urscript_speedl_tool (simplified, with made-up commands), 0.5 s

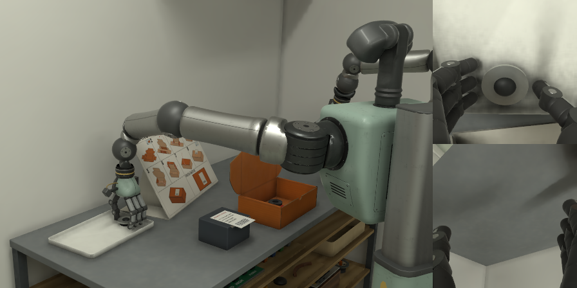R 434 502 1937, -12 94 32, -93 1 -37, 126, tips 0 -76 145, 23 73 147, 0 74 147, -23 74 147. L -277 700 1600, 0 100 -1, -80 1 60, 66, tips 0 43 145, 23 -39 146, 0 -41 146, -23 -41 146. Base. Camera 721, 1 27 96, 100 -2 0

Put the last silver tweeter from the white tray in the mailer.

right: speedl(in_tool([0.000, 0.000, 0.000, 0.00, 0.00, 0.00]), a=5)
right: rq_move(0)
right: set_thumb([0.000, 0.000, 0.000])
right: set_index([0.000, 0.000, 0.000])
right: set_middle([0.000, 0.000, 0.000])
right: set_ring([0.000, 0.000, 0.000])
left: speedl(in_tool([0.000, 0.000, 0.000, 0.00, 0.00, 0.00]), a=5)
left: rq_move(185)
left: set_thumb([0.000, -0.031, -0.007])
left: set_index([0.000, 0.020, -0.002])
left: set_middle([0.000, 0.016, -0.002])
left: set_ring([0.000, 0.015, -0.001])
set_base([0.000, 0.000, 0.000])
